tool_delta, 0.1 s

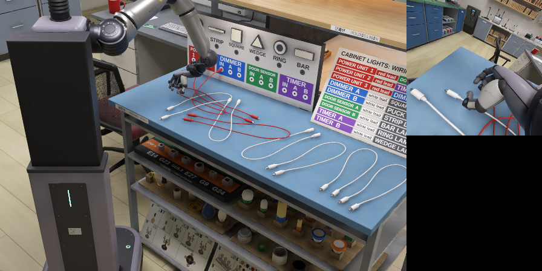R -104 882 1766, -33 89 -32, -70 0 71, 12, tips 14 22 91, 14 57 91, 5 37 62, -8 34 56. Base. Camera 1796, 1 52 85, 100 -1 0

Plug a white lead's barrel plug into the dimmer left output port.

R503498514501500498499t500500500i500501500r500500501
